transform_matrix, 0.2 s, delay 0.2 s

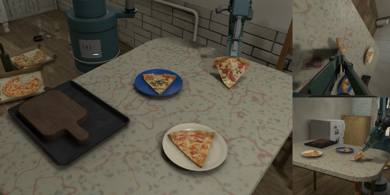R 509 702 111, 59 -11 -80, 78 -14 60, 2. Camera 1551 373 652, -80 -3 -60, -4 100 0
matrix: 0.179 0.784 0.594 0.509 0.984 -0.143 -0.109 0.702 -0.001 0.604 -0.797 0.111; gripper: 0.002

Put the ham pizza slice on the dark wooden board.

matrix: 0.181 0.722 0.667 0.527 0.983 -0.131 -0.125 0.699 -0.003 0.679 -0.734 0.183; gripper: 0.005
